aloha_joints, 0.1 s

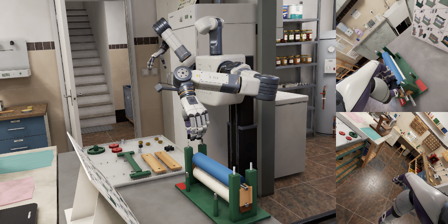R joints 148 16 73 104 68 95 57, 193 -596 379, 0 0 -100, 100 0 0, 96, tips 15 -12 123, 21 106 124, 4 106 125, -13 107 122, -28 104 102. L joints 68 77 -59 102 50 -111 101, 477 548 199, 0 0 -100, -4 -100 0, 23, tips 15 -27 124, 21 -65 126, 4 -65 125, -12 -64 122, -28 -62 109. Torso joints 746. Base. Camera 914 1488 501, -34 -92 -20, -93 36 -6
[1.179, 1.340, -1.027, 1.776, 0.878, -1.932, 1.766, 0.24, 0.015, -0.027, 0.124, 0.021, -0.065, 0.126, 0.004, -0.065, 0.125, -0.012, -0.064, 0.122, -0.028, -0.062, 0.109, 2.575, 0.272, 1.281, 1.813, 1.190, 1.662, 0.988, 1.00, 0.015, -0.012, 0.123, 0.021, 0.106, 0.124, 0.004, 0.106, 0.125, -0.013, 0.107, 0.122, -0.028, 0.104, 0.102, 0.746, 0.000, 0.000, 0.000]

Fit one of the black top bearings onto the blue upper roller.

[1.175, 1.342, -1.030, 1.780, 0.873, -1.932, 1.773, 0.09, 0.014, -0.049, 0.117, 0.020, -0.051, 0.122, 0.004, -0.061, 0.123, -0.012, -0.058, 0.120, -0.028, -0.062, 0.109, 2.575, 0.273, 1.280, 1.813, 1.190, 1.662, 0.987, 1.00, 0.015, -0.012, 0.123, 0.021, 0.106, 0.124, 0.004, 0.106, 0.125, -0.013, 0.107, 0.122, -0.028, 0.104, 0.102, 0.746, 0.000, 0.000, 0.000]
